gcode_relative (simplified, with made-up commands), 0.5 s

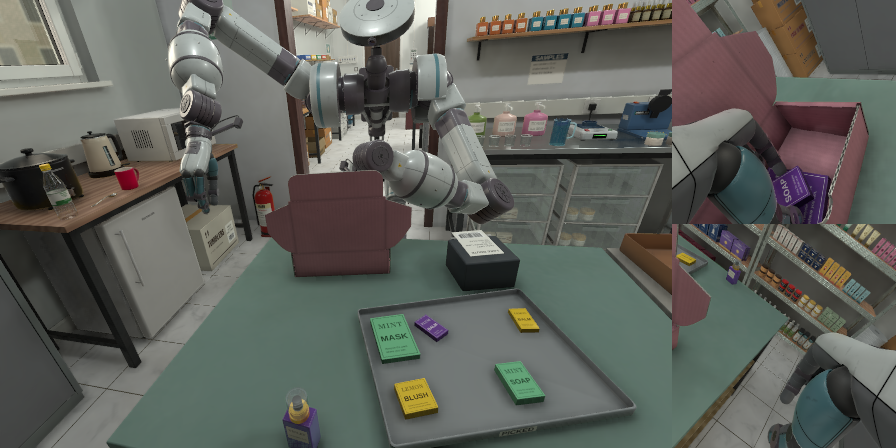R 657 -450 170, 0 0 -100, 100 0 0, 16, tips 21 33 153, 23 83 155, 9 54 93. L 676 -104 38, -1 -1 -100, -81 59 0, 27, tips 22 -26 153, 22 -90 155, 9 -56 79. Base. Camera 1409 -10 479, -89 -12 -45, -10 99 -7

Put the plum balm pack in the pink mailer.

T1 G91 G1 X0.0 Y0.0 Z0.0 A0.0 B0.0 C0.0 S15.5
T2 G91 G1 X0.0 Y0.0 Z0.0 A0.0 B0.0 C0.0 S30.8
T2 M100 (thumb) 0.0 2.4 0.1
T2 M100 (index) -1.0 -2.2 0.0
T2 M100 (middle) 0.0 0.3 10.9
